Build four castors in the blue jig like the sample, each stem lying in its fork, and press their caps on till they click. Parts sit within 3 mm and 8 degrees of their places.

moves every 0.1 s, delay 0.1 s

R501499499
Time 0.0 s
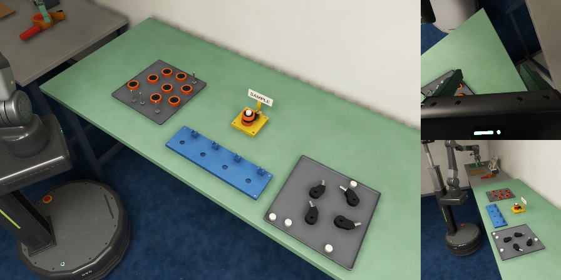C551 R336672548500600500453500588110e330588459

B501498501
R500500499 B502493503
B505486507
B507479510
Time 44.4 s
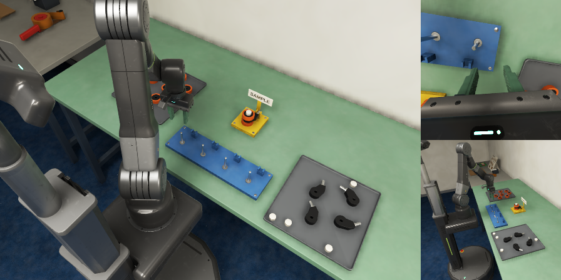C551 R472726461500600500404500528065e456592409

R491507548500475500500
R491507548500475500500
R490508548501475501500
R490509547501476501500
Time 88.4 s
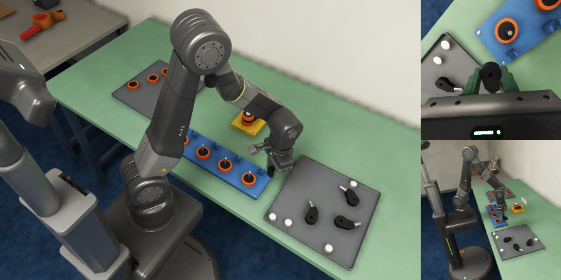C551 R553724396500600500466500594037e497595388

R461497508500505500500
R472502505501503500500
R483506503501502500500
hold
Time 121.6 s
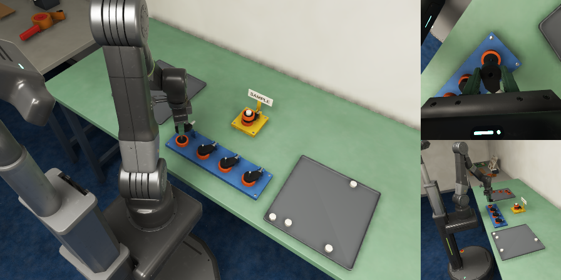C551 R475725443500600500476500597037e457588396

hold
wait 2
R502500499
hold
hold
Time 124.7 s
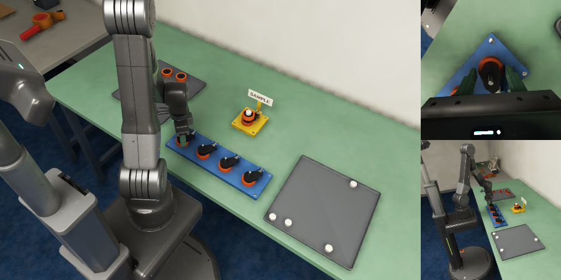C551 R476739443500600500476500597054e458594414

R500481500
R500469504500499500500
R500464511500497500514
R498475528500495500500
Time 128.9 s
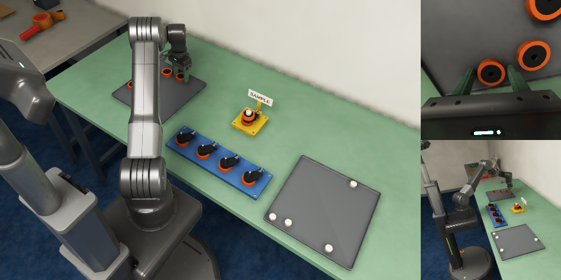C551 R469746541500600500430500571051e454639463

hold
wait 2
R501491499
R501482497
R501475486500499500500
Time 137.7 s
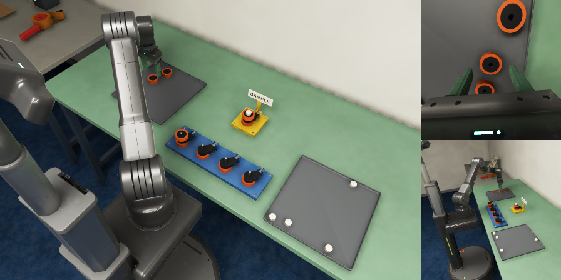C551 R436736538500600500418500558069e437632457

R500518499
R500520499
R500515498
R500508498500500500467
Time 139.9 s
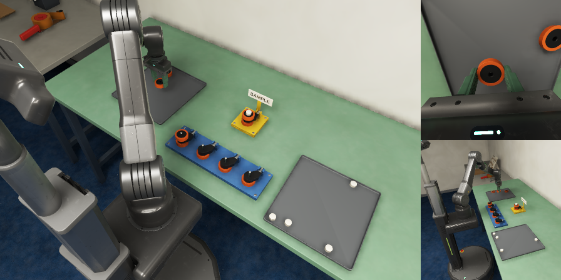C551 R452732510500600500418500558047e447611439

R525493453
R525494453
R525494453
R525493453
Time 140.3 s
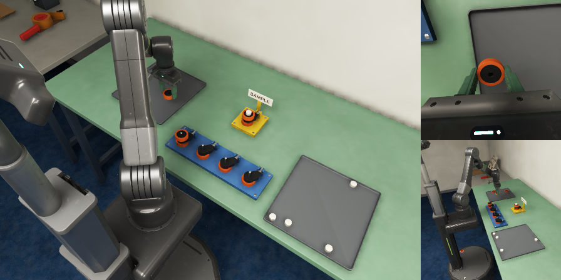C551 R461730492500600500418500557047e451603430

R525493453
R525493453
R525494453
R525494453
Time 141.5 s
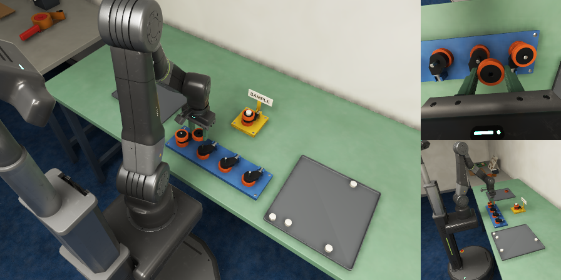C551 R494723433500600500418500558047e464588392

R504504493
R501501498
hold
R500500500
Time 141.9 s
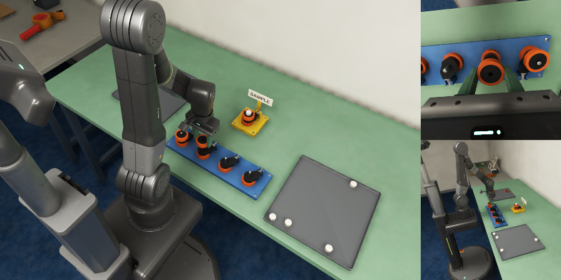C551 R497725428500600500418500557047e465588391

R500501500
R500505500
R500510500
R500510500
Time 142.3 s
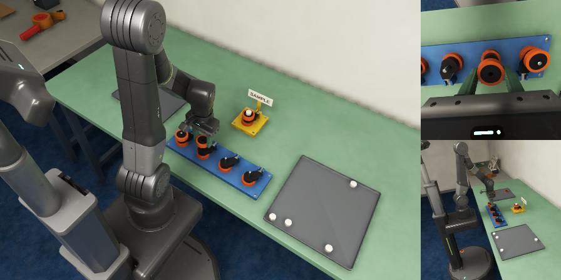C551 R497726428500600500418500557047e466588394

R500508500
R500510500
R500513500
R500512500
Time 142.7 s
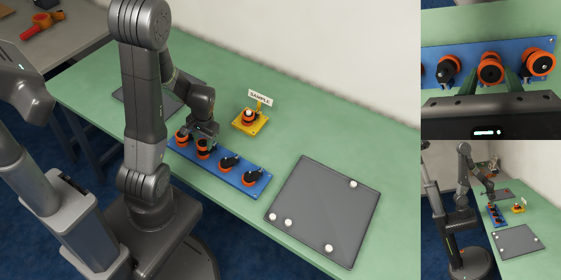C551 R497730428500600500418500558047e468589398

R500509499
R500505499
hold
hold
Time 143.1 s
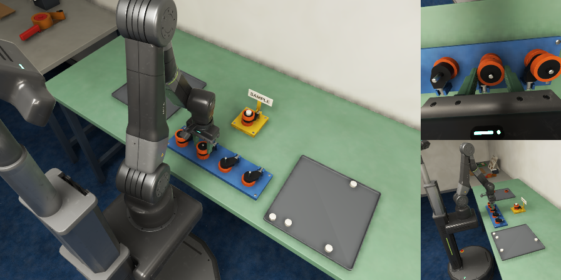C551 R497735428500600500418500558047e470591403

hold
hold
R499501500
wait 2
R500501500
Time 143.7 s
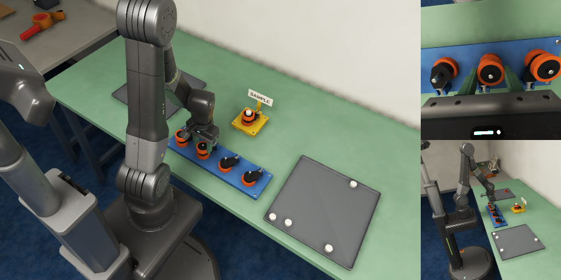C551 R497735428500600500418500558047e469591403

hold
R500501500501500500519
hold
hold
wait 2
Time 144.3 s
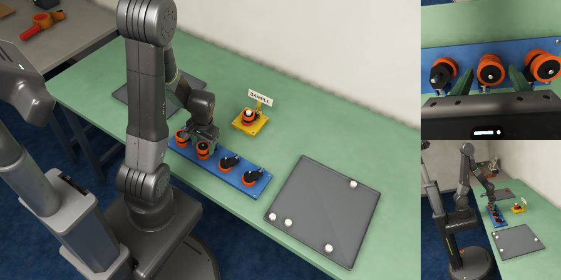C551 R497735428500600500418500558066e470591403

hold
R500490500
R499481502
R495476512
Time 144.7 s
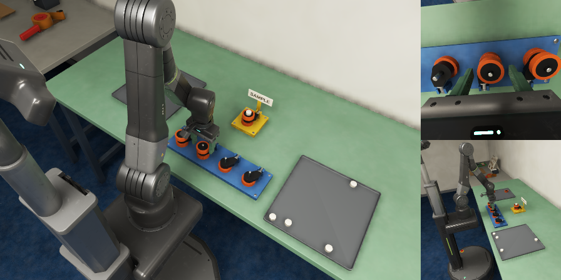C551 R497731429500600501418500558066e468590399

R491476524
R486485538
R482496547
R481502551
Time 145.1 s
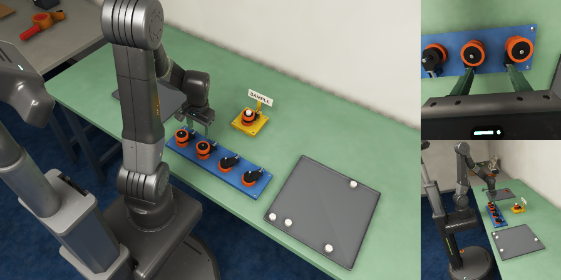C551 R492724441500600500418500558066e464589396

R482503552
R482504551
R481504550
R481504550
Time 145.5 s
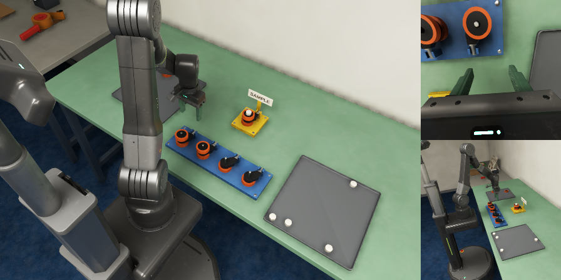C551 R483726464500600500418500558066e462593410

R481504550
R482504550
R482503550
R482503550
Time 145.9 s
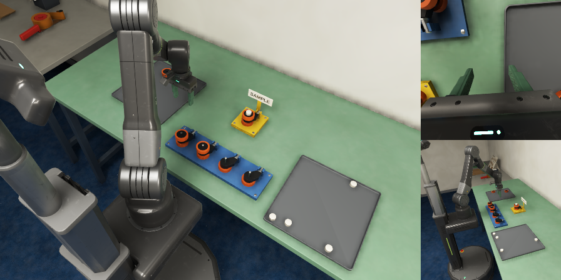C551 R475728487500600500418500558066e458600425

R482504550
R481504550
R481503549
R482503549
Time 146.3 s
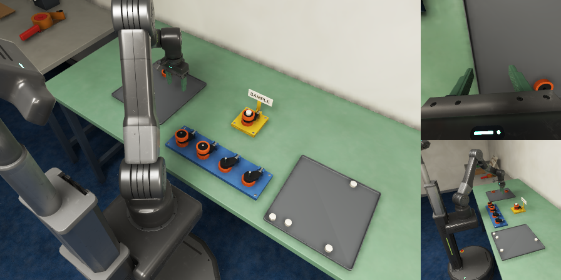C551 R465730513500600500418500558066e453613442

R482503549
R482503550
R482504549
R483506546
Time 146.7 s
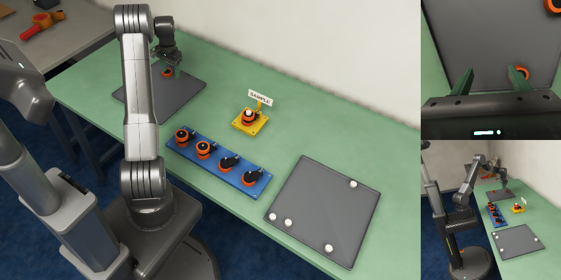C551 R457732535500600500418500558066e448627455

R485506541
R489507529
R493507517
R497504507
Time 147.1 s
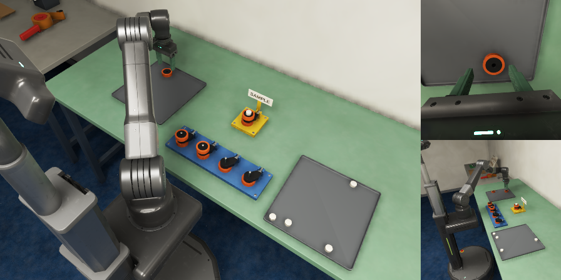C551 R452735548500600500418500558066e446639462

hold
hold
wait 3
R501498499
hold
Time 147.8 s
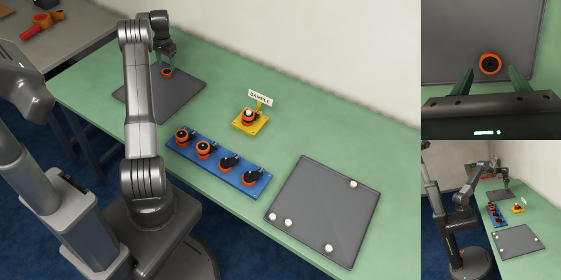C551 R451736550500600500418500558066e445641464

hold
R500499498
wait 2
R500505498
R500512498
R500518498
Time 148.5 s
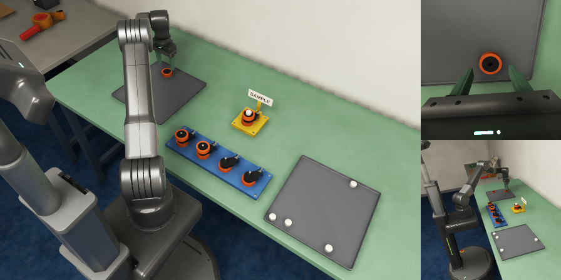C551 R451737549500600500418500558066e445642464

R500520498
R500516498
R500509499500500500470
R500503499
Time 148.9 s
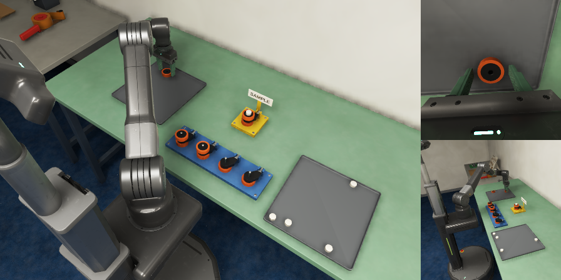C551 R451745549500600500418500558066e445646466

hold
hold
R501499499
hold
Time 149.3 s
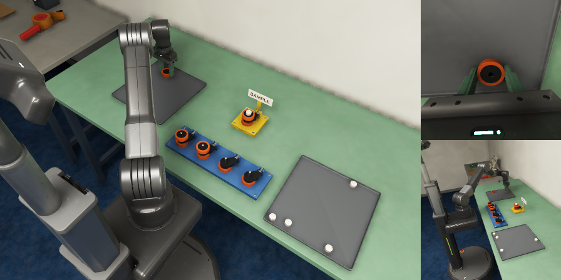C551 R451746549500600500418500558049e445646466

hold
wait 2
R500490499
R501481496
R506475485
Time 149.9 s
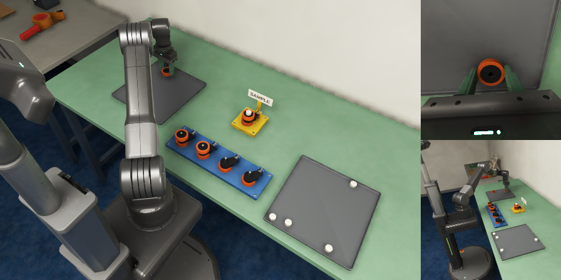C551 R451743549500600500418500558049e445645466

R513475473
R518480462
R522487454
R523491451
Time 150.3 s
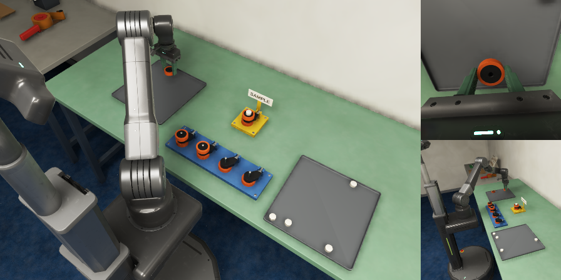C551 R459734534500600501418500558049e449627455

R523493451
R523494451499500500500
R523494451
R523494451
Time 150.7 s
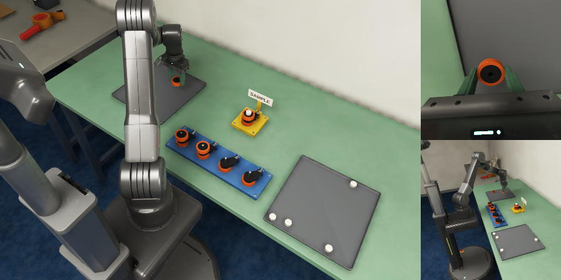C551 R468732515500600500418500557049e453616446

R523495451
R523495451
R523494451
R523494451
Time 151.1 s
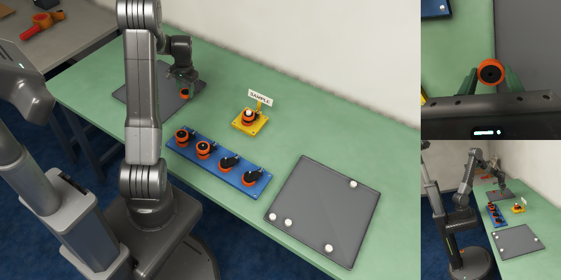C551 R478730494500600500418500557049e459606434

R523494451
R522494451
R522494451
R523495451
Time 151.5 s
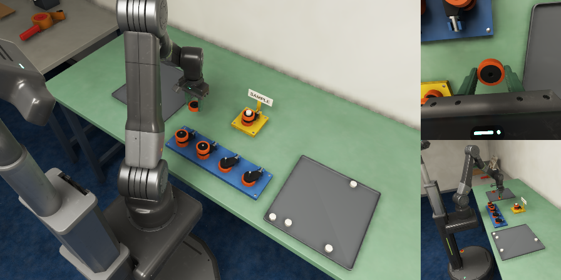C551 R490727470500600500418500557049e465597417

R523495452
R523494452
R523494452
R523495451
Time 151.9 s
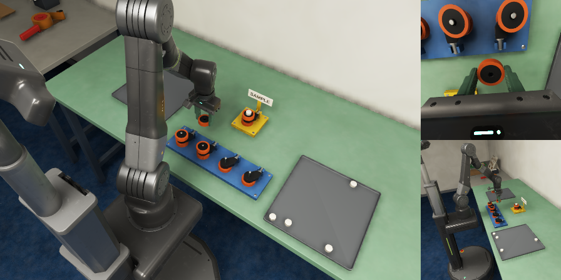C551 R499725452500600500418499557049e468593408

R522495451
R522495452
R523496453
R522497455
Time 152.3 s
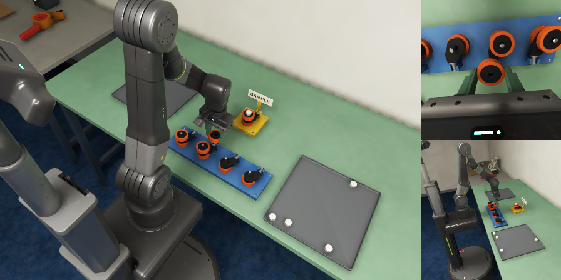C551 R509724430500600501418499557049e470589396

R519499459
R514503471
R509505482
R505504492
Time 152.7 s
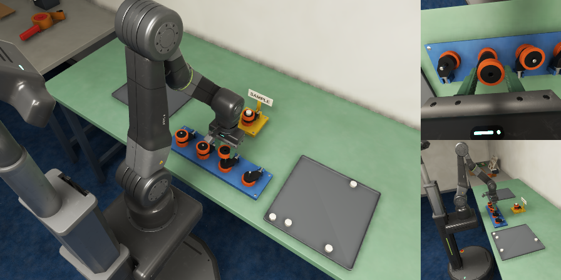C551 R517724414500600500418500557049e473588389

hold
hold
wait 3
R499500501
hold
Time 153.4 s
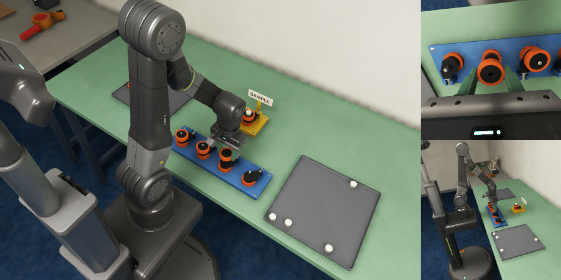C551 R517725414500600500418500557049e474588389

R499500501
hold
hold
R500505499
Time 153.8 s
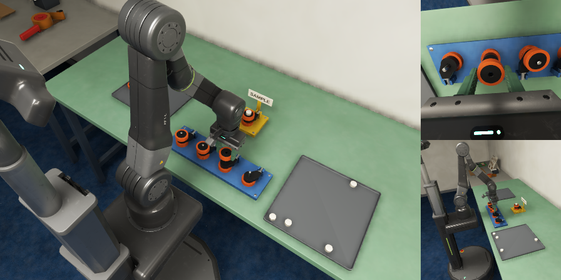C551 R517725414500600500418500557049e474588390

R499510499
R499510500
R499508500
R500510499
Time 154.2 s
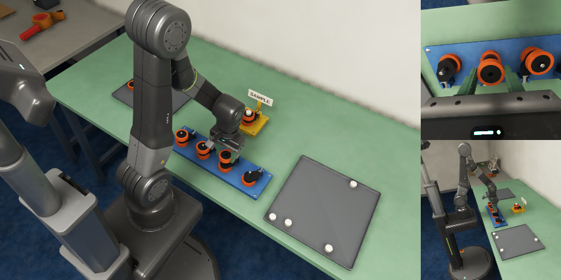C551 R517729414500600500418500557049e476589392

R500512499
R500512500
R500509500
R499505500
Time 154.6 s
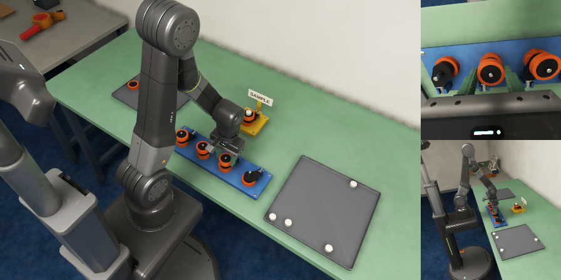C551 R517734414500600500418500557049e481591397

hold
hold
hold
R500500499500500500517
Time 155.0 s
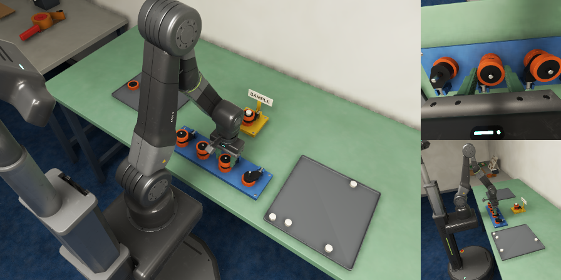C551 R517735414500600500418500557049e482592398

hold
hold
hold
hold
hold
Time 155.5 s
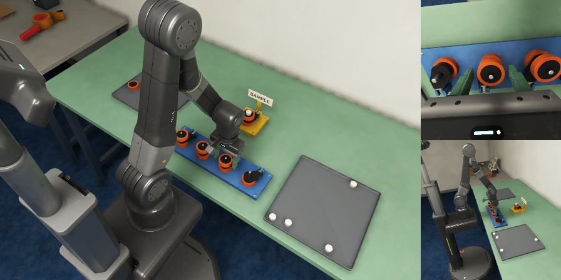C551 R517735414500600500418500557066e482592398

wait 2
R499491500
R498482502
R491476509500497500500
R482476519500494500503
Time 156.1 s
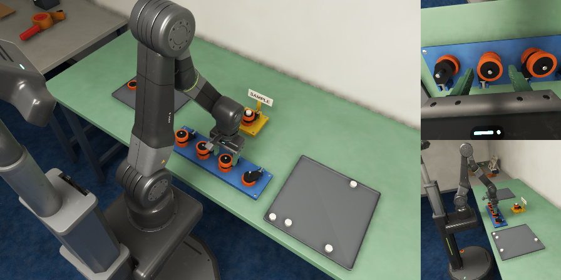C551 R516728416500600500417500556066e475589393

R473484530500491500500
R467494537500490500500
R464501540500490500500
R463503540500489501500
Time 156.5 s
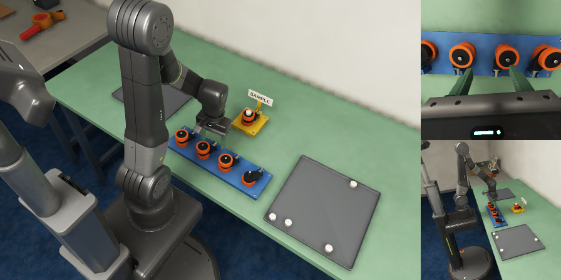C551 R504724428501600500411501545069e468588392

R464504540501489501500
R464504540501489501500
R464504541501489501500
R464504541500489500500
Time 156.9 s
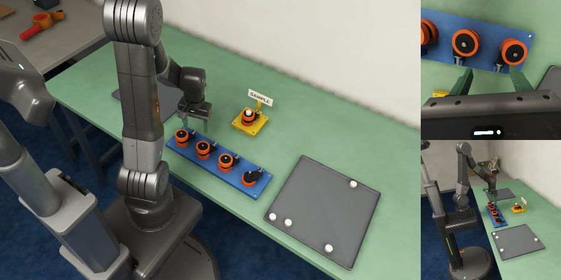C551 R486726448500600500404500528069e462590402

R464504540500490500500
R463504540501490501500
R464504540501489501500
R464504540500489501500
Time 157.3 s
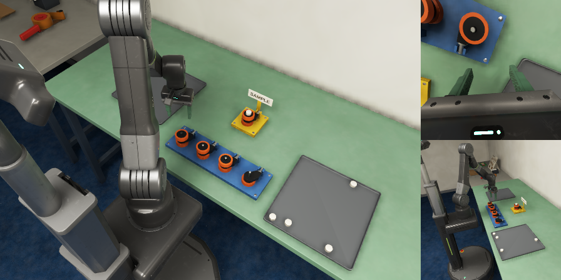C551 R471727464501600500401501514069e457593410

R464504540500489501500
R464504540501489500500
R465503539501490500500
R465503539500490501500
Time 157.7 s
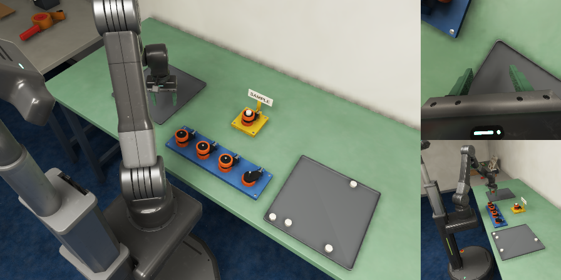C551 R453729484501600500400501496069e447600424

R465503539500489501500
R465503539501489500500
R464503539501490500500
R464503539501490501500
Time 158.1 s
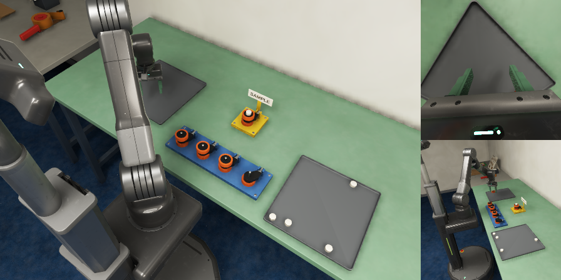C551 R439730500501600500402501481069e441606432

R465503539500489501500
R466503538500489500500
R468505536501490500500
R470506531501492501500
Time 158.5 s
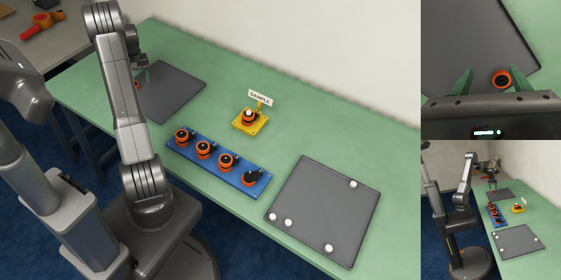C551 R423732517501600499406500465069e432617442

R479507522501494501500
R488508513501496500500
R495505505
hold
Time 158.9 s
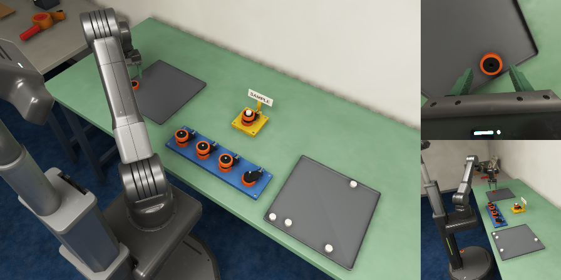C551 R415736526500600500409500458069e426626449

hold
hold
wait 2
R501498498
hold
